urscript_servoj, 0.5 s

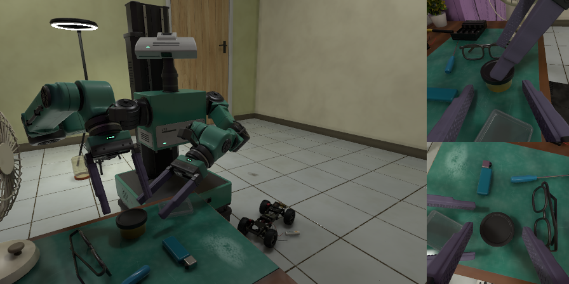R joints 67 84 -45 98 -95 80 10, 496 -355 70, 53 2 -85, 3 -100 0, 73. L joints 63 -10 -61 73 67 -47 164, 499 -305 40, 15 -90 -42, -99 -16 0, 71. Torso joints 160. Camera 932 -483 318, -75 59 -29, 62 78 -1
servoj([1.1659, 1.4736, -0.7930, 1.7039, -1.6571, 1.3888, 0.1733]) # right
rq_move(24) # right
servoj([1.0983, -0.1715, -1.0606, 1.2797, 1.1697, -0.8162, 2.8695]) # left
rq_move(28) # left
set_torso([0.160])

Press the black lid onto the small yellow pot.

servoj([1.2550, 1.5246, -0.6987, 1.7459, -1.5867, 1.5661, 0.1759]) # right
rq_move(22) # right
servoj([1.0864, -0.0534, -1.0149, 1.4681, 1.1642, -0.9143, 2.9400]) # left
